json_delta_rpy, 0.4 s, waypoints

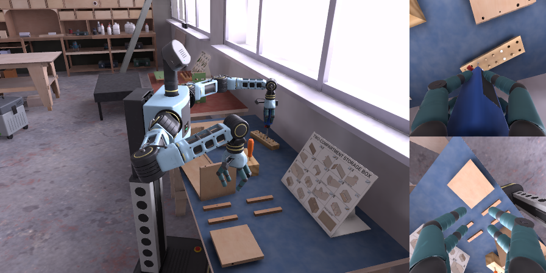R 362 -382 1121, 0 0 -100, -94 34 0, 36, tips 19 -26 130, 19 26 131, -19 25 131, -19 -26 131. L 537 469 1031, 1 0 -100, -7 100 0, 15, tips 19 15 128, 19 -16 130, -19 -18 130, -19 18 130. Base. Camera 386 -1287 1735, -13 89 -43, 99 14 -1

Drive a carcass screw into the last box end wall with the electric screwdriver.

{"right": {"position": {"x": 0.3, "y": 0.1, "z": 0.0}, "thumb": {"thumb_x": 0.0, "thumb_y": -0.3, "thumb_z": -0.1}, "index": {"index_x": 0.0, "index_y": 0.1, "index_z": -0.1}, "middle": {"middle_x": 0.0, "middle_y": 0.5, "middle_z": -0.1}, "ring": {"ring_x": 0.0, "ring_y": 0.2, "ring_z": 0.0}}, "left": {"position": {"x": -0.2, "y": 0.8, "z": 6.3}, "rotation": {"roll": 0.0, "pitch": 0.1, "yaw": 0.0}, "grip": 0.00, "thumb": {"thumb_x": -2.0, "thumb_y": -36.0, "thumb_z": -24.0}, "index": {"index_x": 1.0, "index_y": 51.0, "index_z": -57.0}, "middle": {"middle_x": 1.0, "middle_y": 52.0, "middle_z": -56.0}, "ring": {"ring_x": 2.0, "ring_y": -52.0, "ring_z": -55.0}}, "base": {"forward": -0.1, "left": 0.0, "turn_left": 0.0}}
